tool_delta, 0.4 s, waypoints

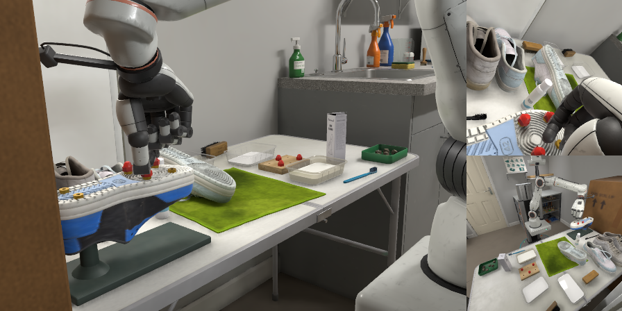R -148 210 741, 2 100 4, 3 -4 100, 9, tips 24 45 155, 25 87 156, 9 62 98, -14 58 86, -31 57 77. Base. Camera 1072, -1 24 97, 100 3 0

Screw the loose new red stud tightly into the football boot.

R501501499500504417499t501501500i500500500m500500505r500500505l501498505 B500500500
